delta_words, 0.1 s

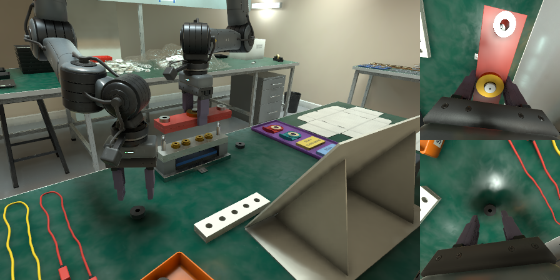R -146 334 453, -1 100 0, -99 -1 -11, 50. L -34 247 691, 0 100 0, -62 0 79, 58. Base. Camera 1179, 1 42 91, 100 -3 0

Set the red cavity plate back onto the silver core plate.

R down 3 near 2 ccw 1 L left 4 down 4 near 4 tipaway 0 close 10 B500500500
